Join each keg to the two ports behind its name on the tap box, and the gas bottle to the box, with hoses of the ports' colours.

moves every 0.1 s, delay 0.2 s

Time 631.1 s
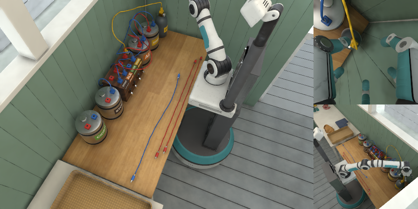C559 R510747645486595528565487575102t500441647i556482647m535548647r465548647l444482646e562703536

R519492491t500507500i557481482m496494500r504494500l443482483
R535486484501500499500t500510500i549484481m494492500r506492500
R546486478501498497500t500511500m493491500r507491500
R549497472502489494500t500511500m493490500r507491500
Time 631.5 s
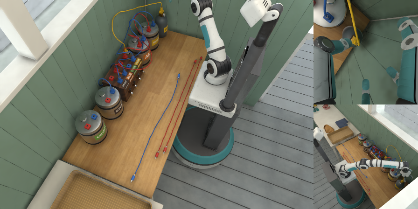C559 R515745642486595528565487575094t500445647i601467638m533545647r468544647l399467638e564699533

R545512468502479491500t500511500m493490500r507490500
R543524465501471489500t500511500m493490500r507490500
R544531463500466487500t500512500m493491500r507490500
R545537462500463487500t500512500m493490500r507490500
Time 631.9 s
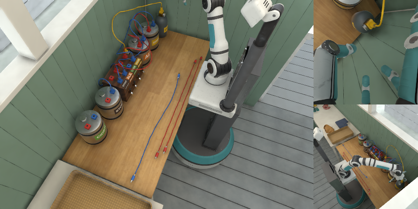C559 R535746631489595529546479586067t500459647i613463629m525534647r476534647l388464630e575683519

R545539462499462487500t500512500m493490500r507490500
R544541462498462487500t500504499m498497499r503496499
R543543463497462488500t500516493i498501502m491488494r509487493l501500501
R543544463497462489500t500502500i500500499m498498500r502497499l499499499
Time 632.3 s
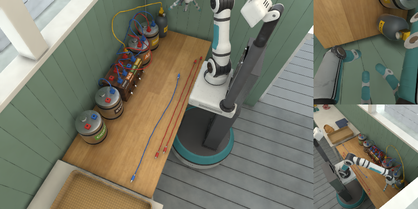C559 R554762615493597524491476597039t500473647i613463629m517523647r484523647l388464630e583675506

R544544463496462490500t500501501m498498501r501498501
R544544463496462491500t500497502i501500499m501502502r499502502
R544545463496462491500t500515492i498501502m492489493r508489493l502501501
R540541466496465493500t500499501i501500500m500500501r500500501l500500499
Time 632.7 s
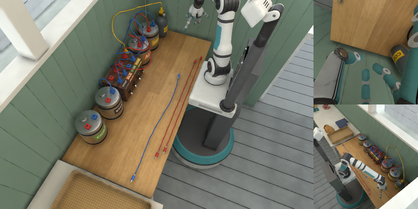C559 R572781599496599516438485577029t500478646i612464630m514519646r487518646l388463630e588672500

R533533472496472495500t500504498i499500501m497496498r503496498l500501500
R522521481497482496500t500491505i501499499m504505504r496506504l498499498
R509509491499491498500
hold
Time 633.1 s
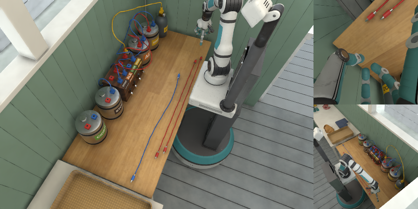C559 R588798585499600510408495540020t500482644i612464630m511515645r490514644l388464630e592672500

Ri501500499
R500499500
B500504500
B500517500
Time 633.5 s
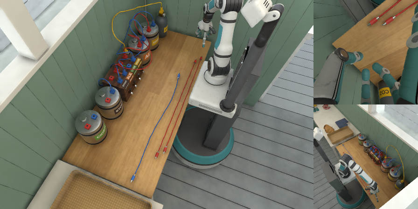C559 R589799584499600510407496537029t500477647i612463629m513518647r487518646l388463629e592672500

B500533501
B499545501
B499548501
B499543501
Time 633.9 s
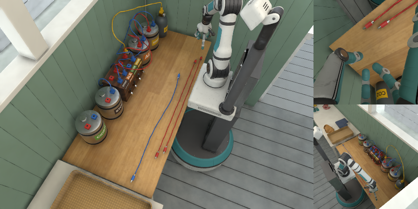C559 R585799576499600509407496537029t500477647i613463629m513518647r487518646l388463629e589671494

B500529500
B500512500
hold
hold
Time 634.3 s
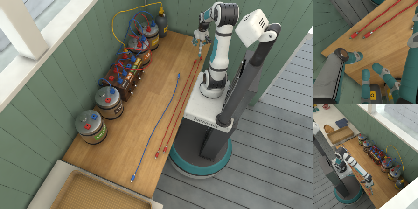C559 R578798560499599510407496537029t500477647i613463629m513518647r487518646l388463629e582672477

hold
hold
hold
hold
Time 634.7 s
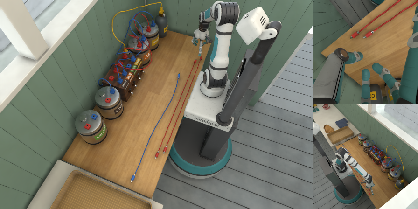C559 R579799562499600509407496537029t500477647i613463629m513518647r487518646l388463629e582672477

hold
R500502500
R500513499
R500526499
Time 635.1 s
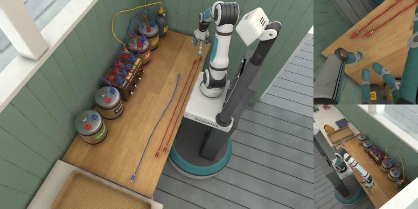C559 R579799562499600510407496537029t500477647i613463629m513518647r487518646l388463629e582672477

R500537500500501500500
R501542500
R501543499500501500500
R501537499
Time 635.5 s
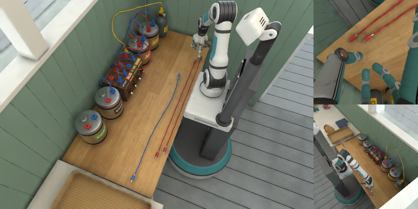C559 R579813562499600509408496538029t500477647i613463629m513518647r487518646l388463629e582676487

R500522499
hold
hold
hold
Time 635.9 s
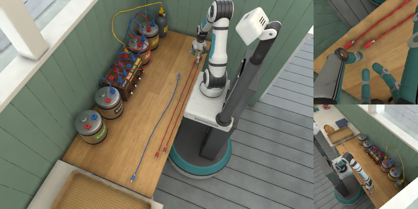C559 R579824562499600509408496538029t500477647i613463629m513518647r487518646l388463629e582680495

hold
hold
R500500500
R500500501
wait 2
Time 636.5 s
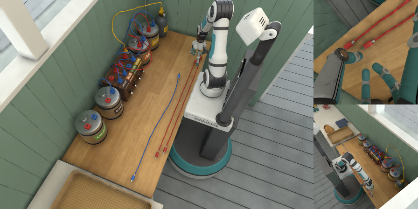C559 R579824562499600509408496538029t500477647i613463629m513518647r487518646l388463629e582680495

hold
R499514496500500498500
R497529492500500497500
R497537492500500497500
R498536495501500497500
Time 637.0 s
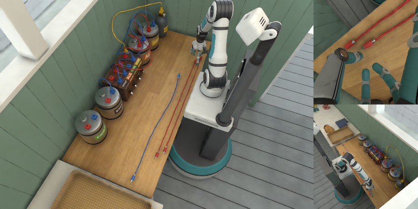C559 R579826562500600509408497539029t500477647i613463629m513518647r487518646l388463629e581681496

R499533497
R500526498
R500514499
R500504499
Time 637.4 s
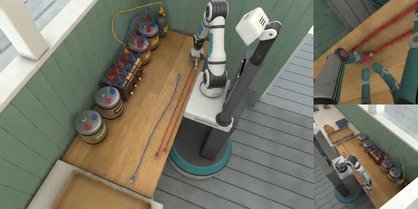C559 R578841559504599510408500538029t500477647i613463629m513518647r487518646l388463629e579689506

hold
hold
Rt500504500m499499501r502497500
Rt500505500m498498501r503496500
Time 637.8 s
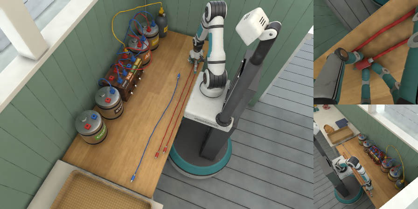C559 R578845559504599510408500538028t500477647i613463629m513517646r487518646l388463629e579691509

Rt500505500m498497501
Rt500505500m498497501r503496500
Rt500505500m498497501r503496500
Rt500500499m500500501r503496500
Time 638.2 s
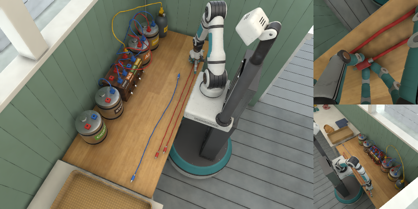C559 R578845559504599510408500538019t500482647i613463629m510514646r490515647l388463629e579691509

Rt500508495i499500501m497495497r504494496l500501501
Rt500522485i495502505m489485488r511484487l503501503
Rt500534474i494502505m483476478r517476477l506502505
R501500499t500535471i494502505m482474477r518474476l506502505
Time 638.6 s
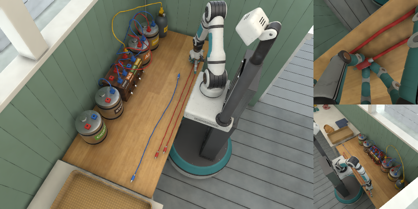C559 R578845559504599510408500538015t500484646i612464630m509513646r492512646l388464630e579691509

Ri494502505l506502505
Ri494502505m483475478l506502505
Rl506502505
Ri494502505l506502504
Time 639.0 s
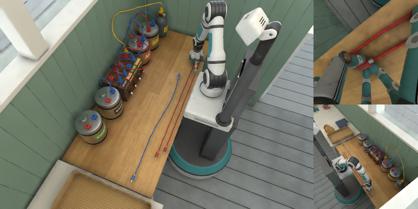C559 R578845559504599509408500538013t500486645i610464632m507513645r493512645l394466635e579691509

Rl506502504
Rl492497492
Rl489497491
Rl488496490
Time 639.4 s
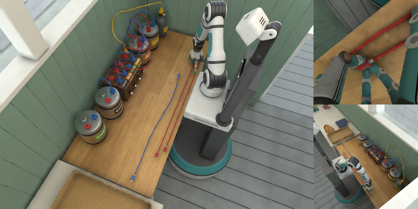C559 R578845559504600509408500538013t500486645i609465632m507513645r493513645l400467639e579691509

hold
hold
hold
hold
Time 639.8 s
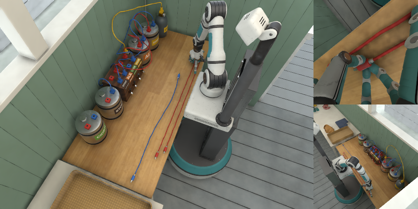C559 R578845559504600509408500538013t500486645i609465632m507513645r493513645l389464630e579691509

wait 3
R500490500
R500478500
R501461499501500502500
R498447497500500504500
R485444484500503505500
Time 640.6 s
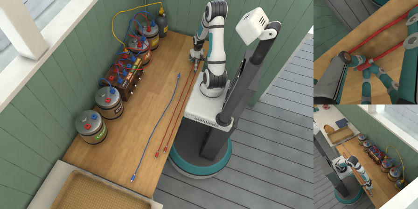C559 R578841559504599509408500538013t500486645i605466636m507513645r493513645l389464630e579688506

R470449469499506504500
R459458457499508503500
R455464451498510502500
R453468448497511502500
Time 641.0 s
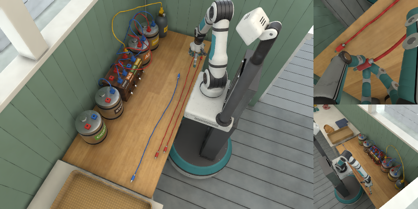C559 R572819553499600510410495542013t500486645i604466636m507513645r493513645l388464630e579675486

R453469448497511502500
R453470448497510502500
R453470449497509502500
R452471450497507502500
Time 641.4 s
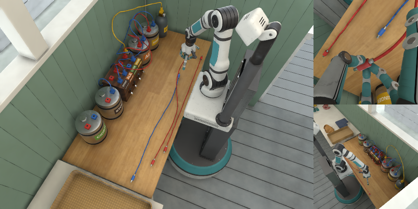C559 R550803530498600508418494557013t500486645i604466636m507513645r493513645l388464630e579667457

R451471450497505502500
R450471450498505503500
R450471450499505504500
R450472450499505505500
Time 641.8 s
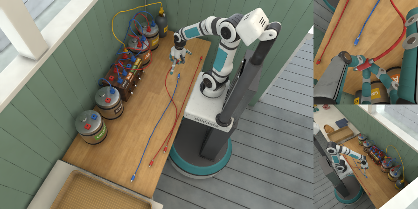C559 R529791508497600506424494565013t500486645i604466636m507513645r493513645l388464630e587667444

R449473451498506507500
R448474451498509509500
R449475450498511511500
R449476450496514514500
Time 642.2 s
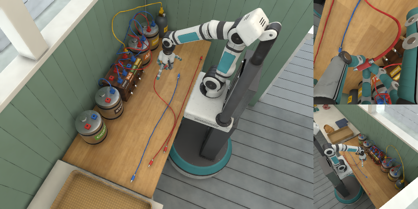C559 R510781490491599506430489570013t500486645i604466636m507513645r493513645l388464630e592667443

R449477450494516517500
R449479449491519521500
R448481449488520524500
R448483450484518528500
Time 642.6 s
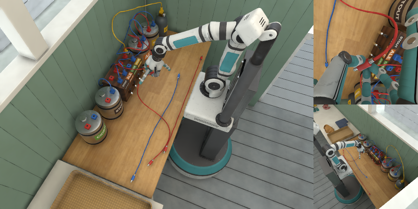C559 R485769466471595506451480585012t500486645i604466636m507513645r493513645l388464630e595667446

R449487453483514531500
R454491460487506531500
R459494468493499531500
R464497473496497529500
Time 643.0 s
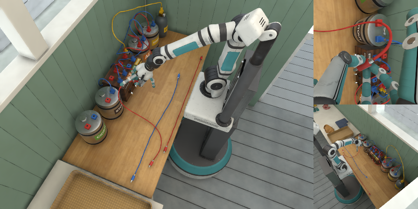C559 R465763448441581500478484596012t500486645i604466636m507513645r493513645l388464630e593667448

R470499479497500524500
R476500485498504520500
R480501491498509518500
R479502494495514517500
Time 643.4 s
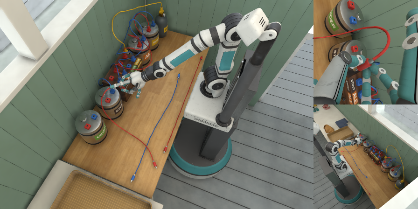C559 R447761435413549495485483598012t500486645i604466636m507513645r493513645l388464630e579667447

R473504496491520520500
R469512498488520521500
R469527501489514516500
R471537505492508511500
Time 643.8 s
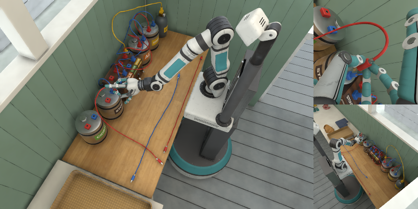C559 R437762433404524514512492599012t500486645i604466636m507513645r493513645l388464630e557671441

R476540506495504506500
R481537505
R487529504
R492519503
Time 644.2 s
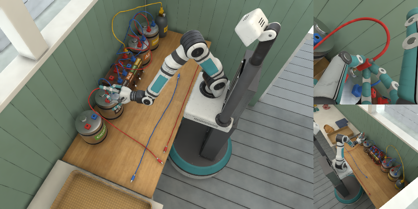C559 R424777435403513522523505597012t500486645i604466636m507513645r493513645l388464630e534683435

R497508501
R500501501
hold
hold
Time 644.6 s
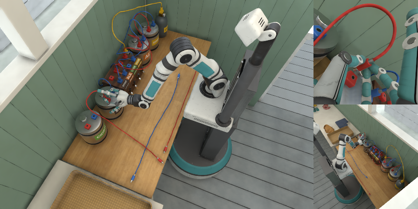C559 R421785436403513522523505597012t500486645i604466636m507513645r493513645l388464630e529687434

hold
hold
R502499501
hold
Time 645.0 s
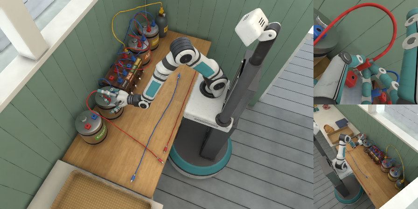C559 R421785436403513522523505597012t500486645i604466636m507513645r493513645l388464630e529687434

R502498501
hold
hold
R504503508501497501500
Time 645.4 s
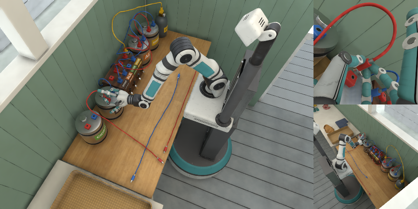C559 R421784436403513522523505597012t500486645i604466636m507513645r493513645l388464630e529686434

R506507515501495502500
R505508513500496502500
R503507504500498501500
R502506500
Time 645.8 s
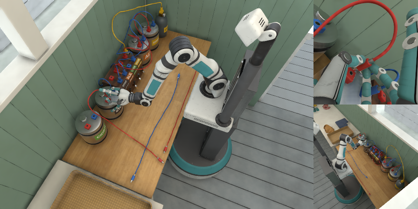C559 R422787440402511518518504598012t500486645i604466636m507513645r493513645l388464630e527688437

R501505500
R501504501
R502504500
R502503500
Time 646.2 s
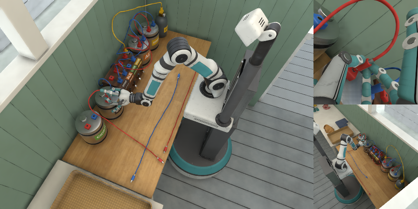C559 R423789440402511517518504598012t500486645i604466636m507513645r493513645l388464630e525689437

R501503501
hold
hold
hold
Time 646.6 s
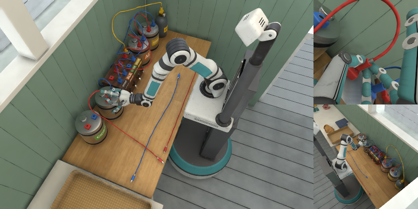C559 R423791440402511517518504598012t500486645i604466636m507513645r494513645l388464630e524690437

R501503500501500500500
R502504500503500501500
R502505500503500501500
R502504500503500501500
hold
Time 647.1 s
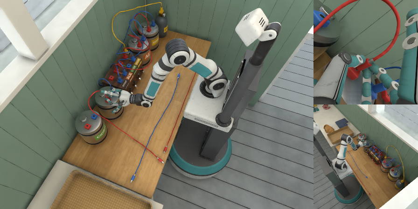C559 R423791440402510517517502598012t500486645i604466636m507513645r494513645l388464630e523691437

hold
hold
hold
Rt500527479m487481485r512480484l500501500
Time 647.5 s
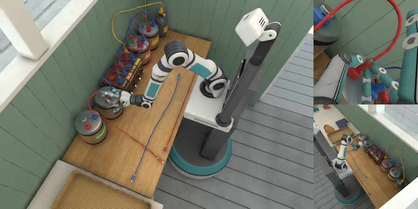C559 R423792440402508517518500598012t500486645i604466636m507513645r494513645l388463629e522692436

Rt500497497m506508500r494508500l501502501
Rt500486498l502503502
Rt500487496m506508499r493507499l503503502
Rt500485500m506508499r493507499
Rt500498502m504505500r496505500l501501500
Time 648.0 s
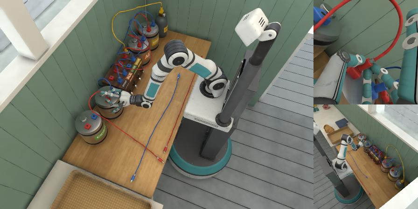C559 R423793440402509517517500598026t500479642i604466636m511518644r491518645l390465630e522693436

Rt500504504m501502501r499503501l498499498
Rt500507503r500500501l494498496
Rm499499500r501499501l494497496
Rm499499500l495497495
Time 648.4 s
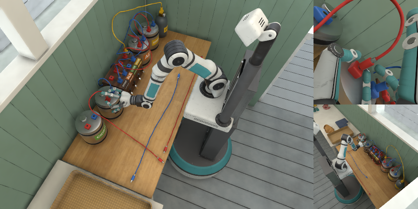C559 R423793439402509517517500598039t500473644i604466636m516524644r486523644l392465632e522692436

Rt500499501m500499501r499499501l500499500
Rt500497501l502501501
Rt500497501m501499502r498499501l502501502
R501497502
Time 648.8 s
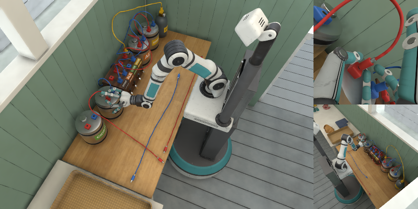C559 R423793440402509517517500598035t500477646i604466636m515523645r486523646l386462627e522692436

R500495503500500499500
R500494503498499493500t500499500m500499500
R500495502497496486500
R501495502496491481500l501501501
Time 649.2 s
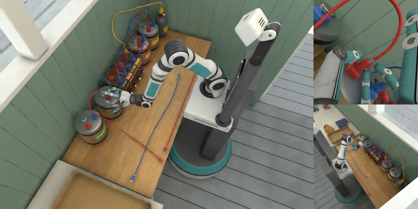C559 R422792440402513517517500599037t500474646i604466636m516522647r485522646l388463629e524690437

R501496502496487477500
R500495503497488474500l501500500
R499495502499490472500
R499496501501494472500
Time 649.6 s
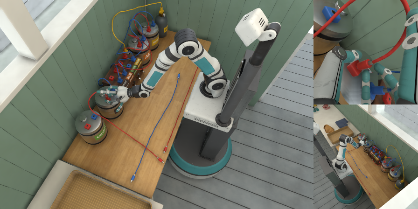C559 R422791440408539503504502600037t500474646i604466637m516522647r485522646l388464629e533682443

R499497501502497471500
R499497501501499470500
R499497501501500470500l498500499
R499498500502499470500
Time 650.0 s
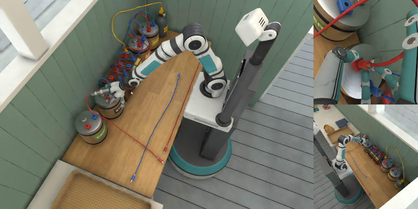C559 R422791441435576497497501600037t500474646i604466637m516522647r485522646l390464630e541678446

R498498500503498469500
R498499500502498470500
R499499500502499473500
R500499500501500481500
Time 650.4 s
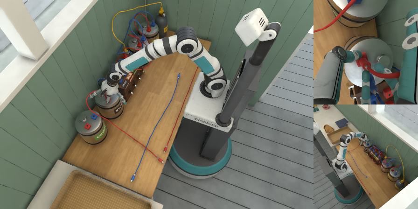C559 R421791441473596499495500600037t500474646i604466637m516522647r485522646l388464629e529685446

hold
hold
hold
hold
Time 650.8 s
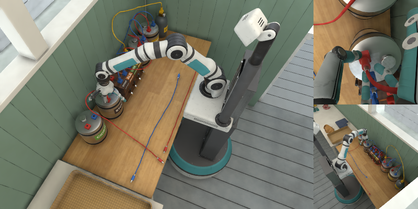C559 R421791440490599500495500600037t500474646i604466637m516522647r485522646l388464629e523691445

R501500501
hold
hold
Ri504499497
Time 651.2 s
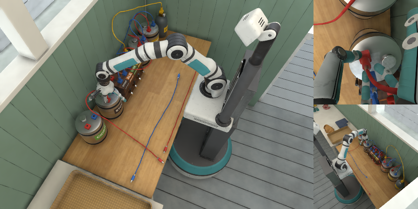C559 R421791441490599500495500600037t500474646i604466637m516522647r485522646l388464629e523691445

Rt500503500i509497493m498497500r502497500l499500500
Rt500505500m497496500r502496500
Rm497496500r502496500
Rt500505500m497496500r503496500
Rt500505500m497496500r503496500
